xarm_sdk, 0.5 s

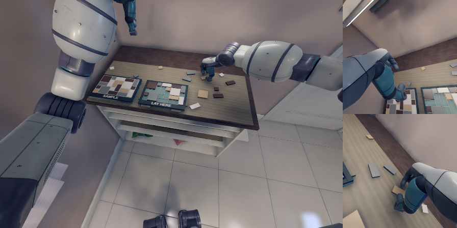R 835 -339 26, -1 0 -100, 99 14 -1, 16, tips 24 32 134, 25 84 135, 9 54 93. L 837 48 336, 0 0 -100, -100 0 0, 33, tips 23 -22 138, 24 -95 140, 9 -54 93. Base. Camera 200 -11 615, 54 -9 -84, -16 -99 0
right.set_servo_cartesian([835.0, -339.2, 25.7, -179.3, 0.1, 98.3])
right.set_gripper_position(116)
right.move_thumb(23.6, 32.4, 133.6)
right.move_index(25.4, 83.8, 135.5)
right.move_middle(8.7, 54.2, 92.8)
left.set_servo_cartesian([837.3, 48.0, 336.0, -180.0, -0.1, -90.0])
left.set_gripper_position(233)
left.move_thumb(23.3, -21.5, 138.4)
left.move_index(23.9, -94.7, 139.7)
left.move_middle(8.6, -54.3, 92.9)
base.move(0.0, 0.0, 0.0)

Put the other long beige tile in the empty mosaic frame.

right.set_servo_cartesian([835.0, -339.1, 17.8, -179.4, 0.2, 98.3])
right.set_gripper_position(55)
right.move_thumb(24.7, 37.4, 133.6)
right.move_index(26.4, 75.9, 135.5)
right.move_middle(8.7, 54.2, 92.9)
left.set_servo_cartesian([837.4, 48.0, 336.0, -180.0, -0.1, -90.0])
left.set_gripper_position(234)
left.move_thumb(23.1, -21.6, 138.2)
left.move_index(24.0, -94.3, 139.7)
left.move_middle(8.6, -54.3, 93.0)
